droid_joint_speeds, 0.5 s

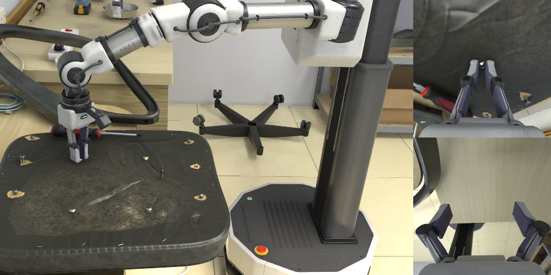R joints 127 0 67 0 -60 0, 679 -249 239, 0 0 -100, 0 -100 0, 96. L joints 99 17 34 -3 -64 121, 721 440 91, 1 1 -100, 69 72 1, 11. Torso joints 599. Camera 516 1561 767, -8 -87 -49, -100 6 5

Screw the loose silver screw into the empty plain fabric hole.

[0.00, 0.00, -0.01, 0.00, 0.00, 0.00, 0.00, 0.01, 0.00, 0.02, -0.01, 0.01, -2.05, 0.90, 0.000]
